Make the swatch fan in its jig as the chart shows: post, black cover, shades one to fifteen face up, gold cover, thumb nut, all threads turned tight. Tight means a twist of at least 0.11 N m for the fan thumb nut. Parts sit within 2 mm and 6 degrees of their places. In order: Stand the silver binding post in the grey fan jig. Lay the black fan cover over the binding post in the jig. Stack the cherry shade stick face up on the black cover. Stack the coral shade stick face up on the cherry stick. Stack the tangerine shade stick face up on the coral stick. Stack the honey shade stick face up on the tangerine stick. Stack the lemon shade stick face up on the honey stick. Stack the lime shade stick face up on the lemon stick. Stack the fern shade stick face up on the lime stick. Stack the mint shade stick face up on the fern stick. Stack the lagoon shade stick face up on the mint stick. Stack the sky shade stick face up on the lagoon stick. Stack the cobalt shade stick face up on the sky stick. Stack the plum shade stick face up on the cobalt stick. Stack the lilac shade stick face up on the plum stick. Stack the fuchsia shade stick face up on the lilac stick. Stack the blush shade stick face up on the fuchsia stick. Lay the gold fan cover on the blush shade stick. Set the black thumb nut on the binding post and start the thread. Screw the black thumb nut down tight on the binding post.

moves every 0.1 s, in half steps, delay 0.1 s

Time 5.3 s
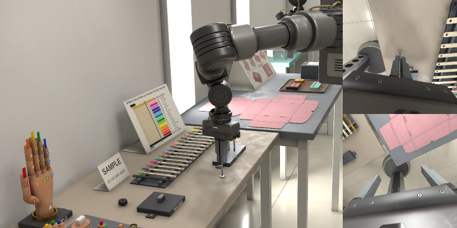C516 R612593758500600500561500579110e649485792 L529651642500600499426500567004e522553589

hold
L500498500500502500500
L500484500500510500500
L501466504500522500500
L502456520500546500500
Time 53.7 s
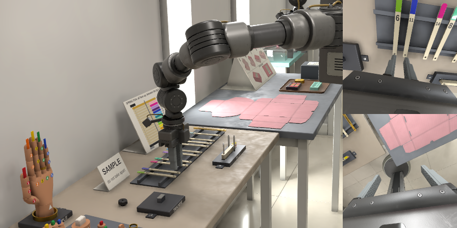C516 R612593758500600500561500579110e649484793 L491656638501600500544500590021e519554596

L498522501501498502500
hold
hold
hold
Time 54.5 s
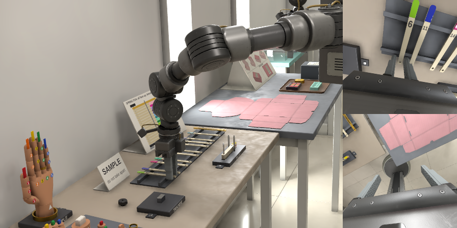C516 R612593758500600500561500579110e649484793 L490660637500600500542500591012e519555596

hold
hold
L502498499
L503482501500502500500
L511462507500510500500
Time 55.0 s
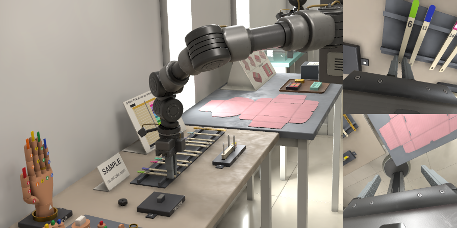C516 R612593758500600500561500579110e649484793 L490659637500600500542500591011e519555596

L534450527500536500500
L559448547500564500500
L573452559500580500500
L578458564499586498500
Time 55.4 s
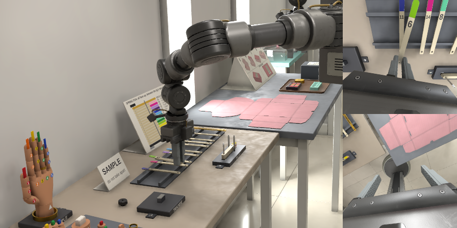C516 R612593758500600500561500579110e649484793 L500649645499600500572500569011e519550595

L583470564499586498500
L583480566499584498500e481480554
L586490568499586498500
L584496568499584498500
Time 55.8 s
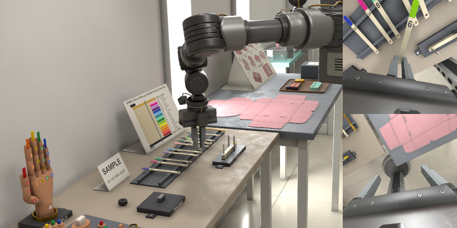C516 R612593758500600500561500579110e649485793 L516644658500600500599500516011e515546605

L583500566500580500500
L578502562502574499500
L558500545501556497500
L536502529499536498500
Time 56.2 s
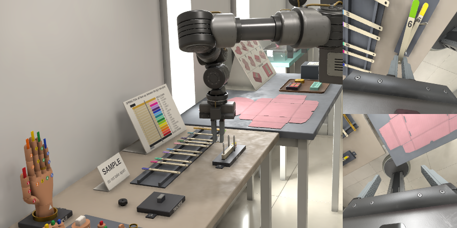C516 R612593758500600500561500579110e649485793 L531644670500600500594500466011e512547620

L517506514500518500500
L506510505
L500508500
hold
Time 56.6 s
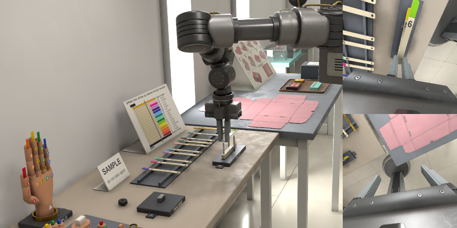C516 R612593758500600500561500579110e649485793 L534646672500600500591500459011e512548624

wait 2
L500502500
L500506500500498500500
L502510499
L502510499
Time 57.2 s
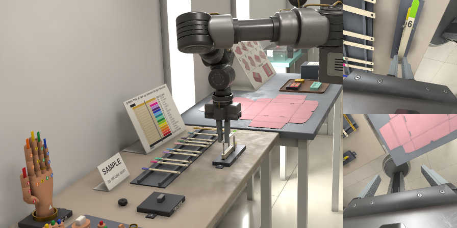C516 R612593758500600500561500579110e649485793 L533647672500600500591500460011e512549624

L500506500
hold
hold
hold
L500510500
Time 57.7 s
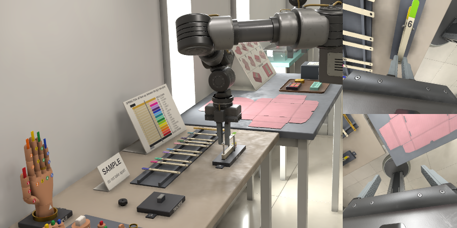C516 R612593758500600500561500579110e649485793 L534648672500600500592500460011e512550624

L500520500
L500532500e497514509
L501536502e499520509
L500530500e500518506
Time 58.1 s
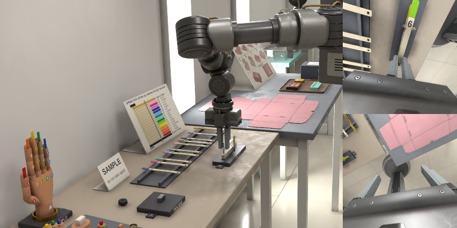C516 R612593758500600500561500579110e649485792 L533653672500600500592500460011e511553625

L500520500500500500510
L500510500
hold
hold
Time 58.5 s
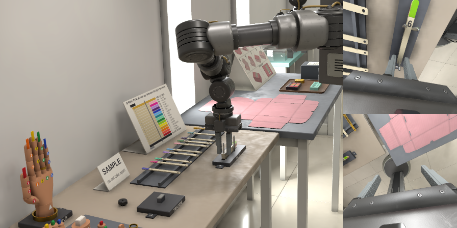C516 R612593758500600500561500579110e650485792 L533656672500600500592500460021e511555626

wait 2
L502482499500494500500
L502462499500486500500
L500444500500466500500
L499442504500448500500
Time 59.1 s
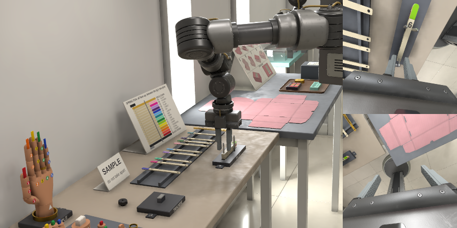C516 R612593758500600500561500579110e649485792 L534650672500600500595500470021e511551624

L493460525500438500500
L484482551500438500500
L478496572500432500500
L476500583500426500500e501498577
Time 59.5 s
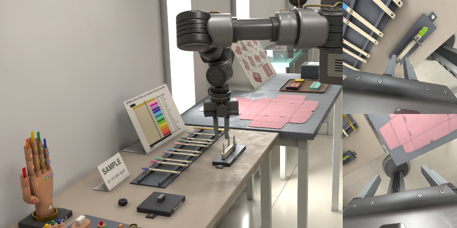C516 R612593758500600500561500579110e649485792 L531644681500600500599500514021e511548631

L475510587500420500500
L476518585500420500500
L476532579500420500500
L477540574500422500500
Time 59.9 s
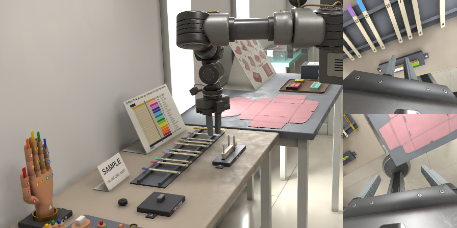C516 R613593758500600500561500579110e649485792 L526648698500600500576500564021e512551646

L480548565501426502500
L485550553501436502500
L491544532501460502500
L495534512
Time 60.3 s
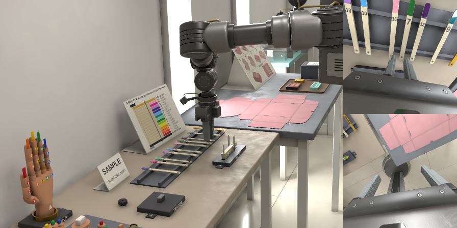C516 R612593758500600500561500579110e649485792 L523657709500600499542500591021e514560656

L498520501
hold
hold
L502500499500500500500
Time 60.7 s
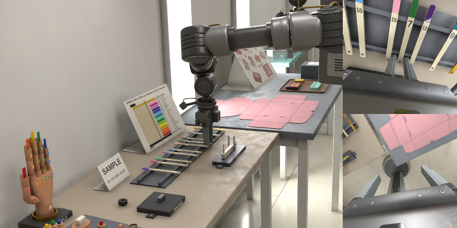C516 R612593758500600500561500579110e649485793 L522660709500600500542500591021e515561657

hold
L500500500500500500479
hold
hold
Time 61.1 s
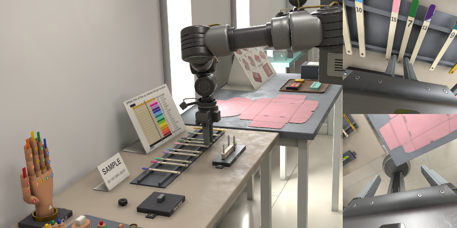C516 R612593758500600500561500579110e649485793 L522660709500600500542500591012e515561657

hold
L502490499500502500500
L501474497500508500500e497476497
L504458486500526500500e494458487
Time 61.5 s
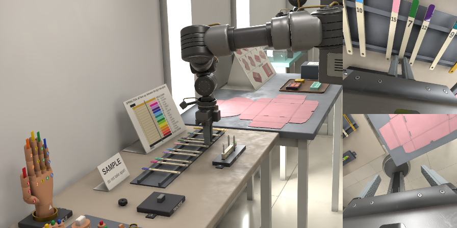C516 R612593758500600500561500579110e649485793 L523658709500600500543500590011e514560656

L510450465500554500500e491450469
L515450447500574500500e487454452
L518454438499582498500
L519464433499584498500
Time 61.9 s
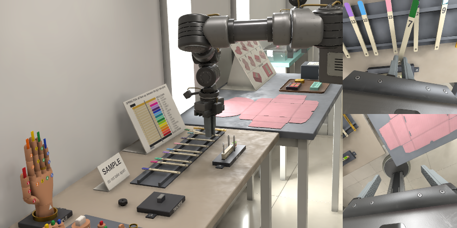C516 R613593758500600500561500579110e649485793 L525648700500600500578500562011e512550648

L522472430499584498500
L523482426500584500500
L523490426500582500500
L521498426498580501500e499488442
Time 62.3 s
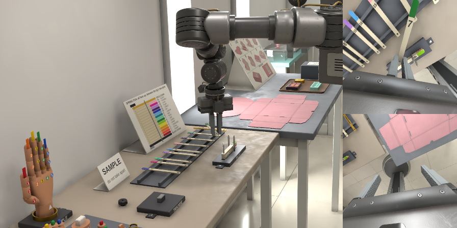C516 R612593758500600500561500579110e649485793 L530644685500600500600500508011e511547635

L520500429498578501500
L518500442499566498500
L515502460499546498500
L507504477500526500500
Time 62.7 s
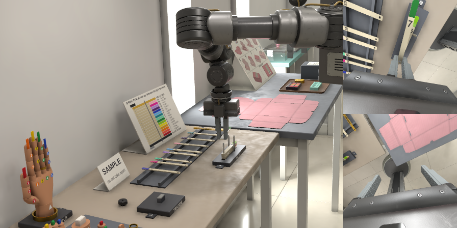C516 R612593758500600500561500579110e649485793 L533644673500600500593500463011e512546625

L503510491
L501510497
hold
L498500501500500500500
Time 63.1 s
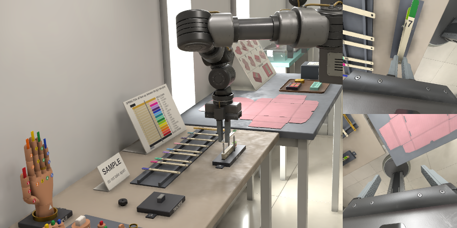C516 R612593758500600500561500579110e649485793 L534646672500600500591500459011e512547624

L500500500
hold
hold
L501502502
L500506500
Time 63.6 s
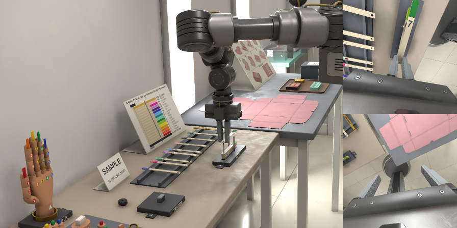C516 R612593758500600500561500579110e649485793 L534646672500600500591500459011e512547624

L500508500
L500510500
L500508500
hold
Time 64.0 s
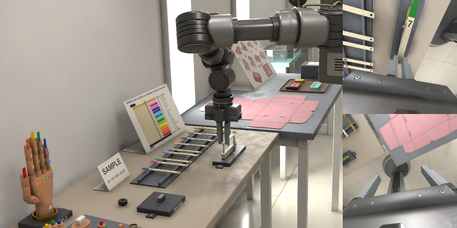C516 R612593758500600500561500579110e649485793 L534648672500600500591500459011e511548624

hold
hold
L500508500
L500516500
L500528500
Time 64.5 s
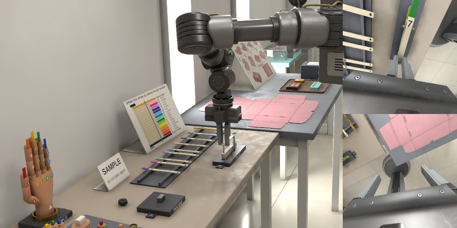C516 R612593758500600500561500579110e649485793 L534649672500600500591500459011e511550625

L500532500
L500530500
L500520500500500500510
hold
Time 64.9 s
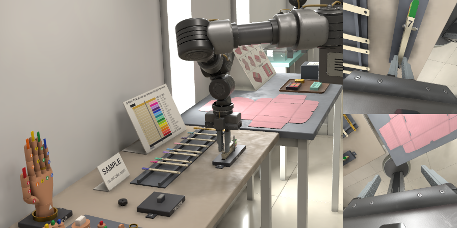C516 R612593758500600500561500579110e649485793 L533655672500600500591500459011e511554625

hold
L501500502
hold
L500500500
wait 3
